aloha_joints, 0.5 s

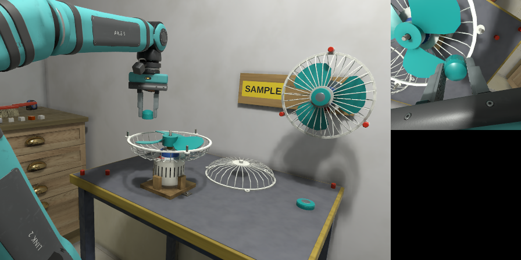R joints -16 -28 112 1 96 -23, 351 88 1067, 0 1 -100, -63 78 1, 32. Camera -216 -491 1185, 80 56 -20, 58 -81 6
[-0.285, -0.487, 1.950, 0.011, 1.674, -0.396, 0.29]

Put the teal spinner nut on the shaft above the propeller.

[0.000, -0.500, 1.968, 0.003, 1.680, -1.036, 0.23]
